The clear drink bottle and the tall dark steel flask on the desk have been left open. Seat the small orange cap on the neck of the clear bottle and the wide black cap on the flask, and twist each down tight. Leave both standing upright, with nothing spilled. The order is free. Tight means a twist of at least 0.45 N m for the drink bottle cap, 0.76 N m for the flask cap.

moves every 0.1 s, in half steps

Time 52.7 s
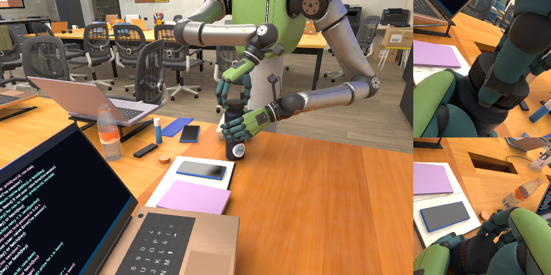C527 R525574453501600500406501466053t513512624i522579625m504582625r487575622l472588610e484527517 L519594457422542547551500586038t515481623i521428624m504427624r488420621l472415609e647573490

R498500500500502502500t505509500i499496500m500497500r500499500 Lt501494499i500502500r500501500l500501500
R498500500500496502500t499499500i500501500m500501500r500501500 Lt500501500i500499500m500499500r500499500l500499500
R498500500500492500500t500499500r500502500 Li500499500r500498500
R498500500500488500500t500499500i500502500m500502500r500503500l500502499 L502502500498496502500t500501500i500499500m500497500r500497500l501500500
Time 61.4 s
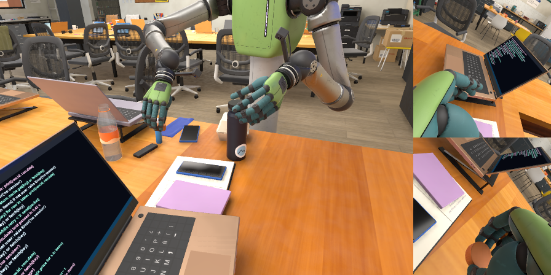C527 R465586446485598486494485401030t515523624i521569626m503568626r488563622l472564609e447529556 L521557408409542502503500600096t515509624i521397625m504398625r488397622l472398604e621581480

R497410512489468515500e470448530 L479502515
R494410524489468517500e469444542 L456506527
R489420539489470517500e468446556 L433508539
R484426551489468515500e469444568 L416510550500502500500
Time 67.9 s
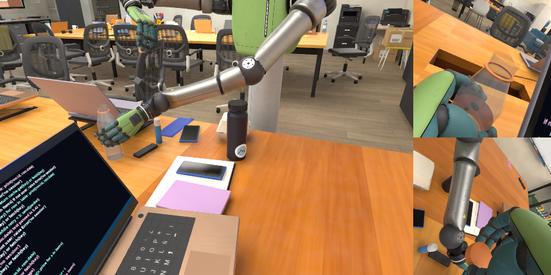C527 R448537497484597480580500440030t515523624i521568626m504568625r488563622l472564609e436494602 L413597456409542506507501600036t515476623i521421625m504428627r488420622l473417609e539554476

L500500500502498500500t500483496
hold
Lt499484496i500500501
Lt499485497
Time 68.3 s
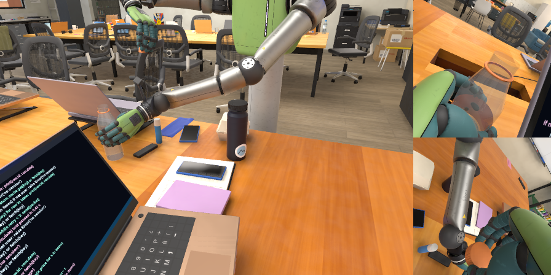C527 R448537497484597480580500440030t515523624i521568626m504568625r488563622l472564609e436494602 L413597456409542505506501600034t516476623i520425625m504428627r488420622l473418609e539554476

hold
Lt499486497
L504494496500494500500t499487498e498494496
L508484495500486500500t499488498i501500500m500515495r500501500e499494492
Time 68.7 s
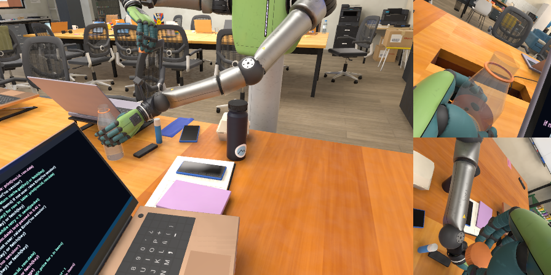C527 R448537497484597480580500440030t515523624i521568626m504568625r488563622l472564609e436494602 L413597456409542504504500600035t515477624i520423625m504429627r488421622l473418609e539554476

L520474497500476500500t499488498e503496490
L536468501500468500500t499489498i500499500m500514495e505498488
L550472506500466500500i500499500e509500485
L559478512500466500500m501514495e515508491
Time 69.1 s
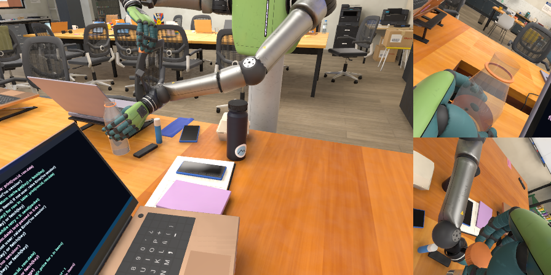C527 R448537497485597480580500440030t515523624i521568626m504568625r488563622l472564609e436494602 L421591455411542484483500598036t515477624i521422625m503429627r488420622l473418609e540554473

L569484517500470500500e527522490
L577488520500478500500t500488498i500501500e539530485
L585494518500488500500e558538478
Rt500515497i500491498m500493497 L587496516t500487498m501515495
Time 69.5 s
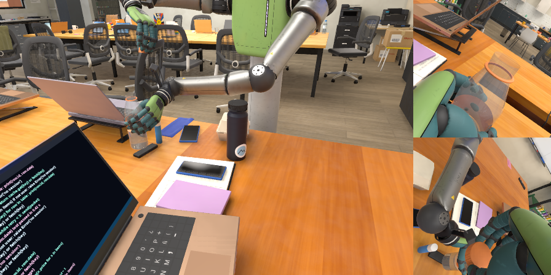C527 R448537497485597479580500440030t515523624i521568626m504568625r488563622l472564609e436494602 L438589459415542469466500594036t515477624i521422625m503429627r488420622l473418609e549560469

L591500511e582546478
L594504505498500500500e588544480
L582514500t500488498
L560520500
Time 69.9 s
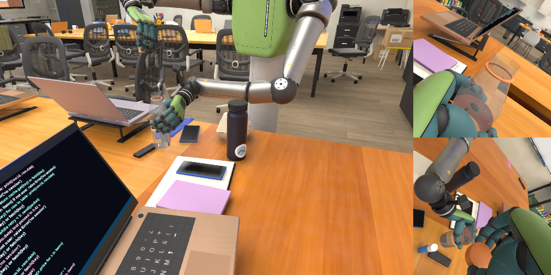C527 R449537497485597479580500440030t515523624i521568626m504568625r488563622l472564609e436494602 L457590460415542469466501594036t515477624i521422625m503429627r488420622l473418609e566568465

L536528503
L520530501t500489498m501514495
L508526499i500499500
L502518498
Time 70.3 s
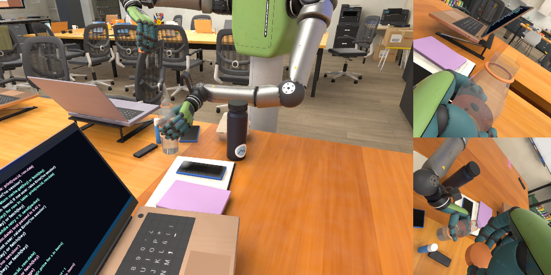C527 R448537497484597480580500440030t515523624i521568626m504568625r488563622l472564609e436494602 L463596460415542469466501594036t515477624i521422625m504429627r488420622l473418609e572571465

L500508500
Lt500488498i500501500
Li500502500m501515495
Lt500487497m501515494
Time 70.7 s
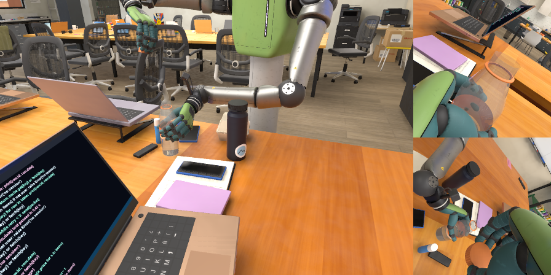C527 R448537497484597480580500440030t515523624i521568626m504568625r488563622l472564609e436494602 L463597460415542469466501594037t515477624i521422625m504429627r488420622l473418609e572571465

Lt500489498m501513496
R505504488502500498500 Lt500496499i500500499m500505498r500501500
R512512475504500498500 Lt500501500i500499500m499500500r500499500
R521518459506500496500 Lt500501500i500498500m500499500l500499500
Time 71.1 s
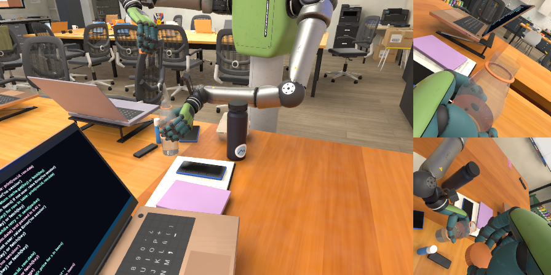C527 R450538495485597481580501440030t515523624i521568626m504568625r488563622l472564609e436494599 L463597460415542469466501594038t516479624i521423625m504428627r488420622l473418609e572571465

R526522448506500494500 Lt500501500i500497500m500498500r500498500l500497500
R528526442506500494500 Lt500502500i500497500m500498500r500497500
R530526442508500495500 Lt500504500i500495500m500496499r500495500l500495500
R530524442508500495500 Lt499512500i500490500m500487498r500490500l500494499
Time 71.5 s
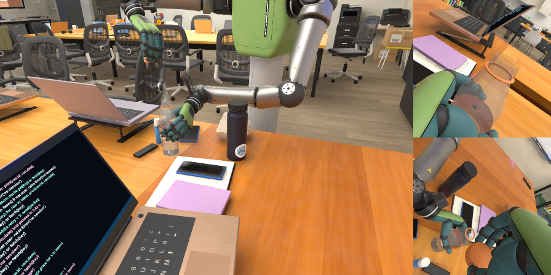C527 R456544483490599487580500441030t515523624i521568626m504568625r488563622l472564609e436496584 L463597460415542469466501594044t515481624i521419625m504425627r488417622l473413609e572571465

R528524442506500494500 Lt500516500i500486500m500485499r500487500l500491497
R528524442506500494500e513506433 L500502502t500513500i500491500m500488499r500491500l500492497
R530526442507500492500e515506431 Lt500508500i500497500r500497500l500496499
R530528444506500494500 L502500504t500502500i500503500r500502500l500501500
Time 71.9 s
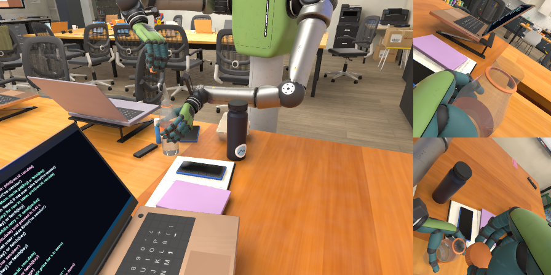C527 R462549470495600492580500441030t515523624i521568626m504568625r488563622l472564609e438497569 L463597460415542469466501594073t515497624i521407625m504410625r488405622l473404606e572571465

R528532446508500495500 Lr500504500
R521534457506500494500 L502500504l500502501
R514540469506500494500 Ll499499500
R507538484504500496500
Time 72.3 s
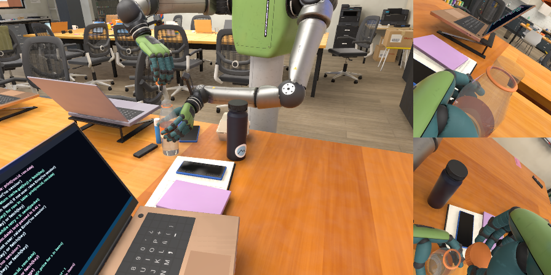C527 R467557461499600498580500441030t515523624i521568626m504568625r488563622l472564609e442502556 L463597461415542469466501594072t515497624i521409625m504410625r488409622l473408608e572571466

R502530494502500498500t502516496i499491498m501495498
R498516500
hold
R500500500500500500500
